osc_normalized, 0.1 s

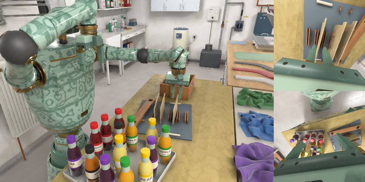R 333 -102 1207, 0 0 -100, 0 100 0, 110. L 624 161 996, 0 0 -100, -99 -13 0, 22. Base. Camera 826 -724 1440, -39 82 -42, 91 42 -2

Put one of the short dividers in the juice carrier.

[0.000, 0.000, 0.000, 0.000, 0.000, 0.000, -1.00, 0.000, 0.000, -0.055, 0.000, 0.000, 0.000, 0.59, 0.000, 0.000, 0.000]
